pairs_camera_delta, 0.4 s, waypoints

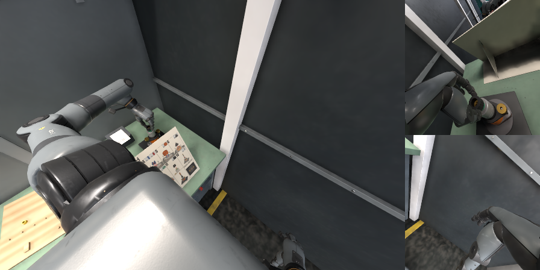R 306 459 543, -1 62 79, 64 -60 47, 96, tips 17 -13 122, 29 106 123, 6 107 125, -18 107 121. L -309 -50 776, -1 62 78, -97 -19 14, 16, tips 17 -25 124, 25 -68 125, 6 -45 63, -14 -43 56. Base. Head 40 52. Camera 1545, 0 -62 -78

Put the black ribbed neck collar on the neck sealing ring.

R: position x=+0 y=+0 z=+0 rotation rx=+0.1 ry=+0.1 rz=+0.0 thumb thumb_x=+0 thumb_y=+0 thumb_z=+0 index index_x=+0 index_y=+0 index_z=+0 middle middle_x=+0 middle_y=+0 middle_z=+0 ring ring_x=+0 ring_y=+0 ring_z=+0 | L: position x=+0 y=+0 z=+1 grip=+5 thumb thumb_x=+0 thumb_y=+3 thumb_z=+0 index index_x=+0 index_y=-3 index_z=+0 middle middle_x=+0 middle_y=+0 middle_z=+1 ring ring_x=+0 ring_y=+0 ring_z=+0 | base forward=+0 left=+0 turn_left=+0.0
